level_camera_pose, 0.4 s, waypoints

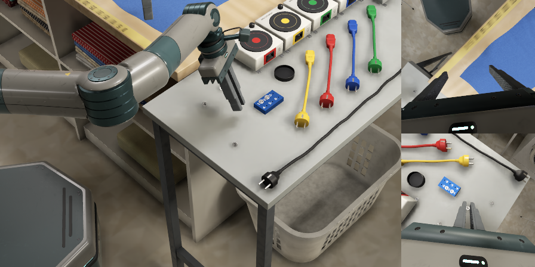R 41 1181 1183, 31 94 -12, -35 0 -94, 11. L -199 1106 1523, 0 100 0, -13 0 99, 128. Camera 1235, -3 74 68, 100 4 0
R510795546531594488465500406011 L450776631500600500487500599128

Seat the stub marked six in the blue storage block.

R529794556573568495493500400000 L450777631500600500487500599128
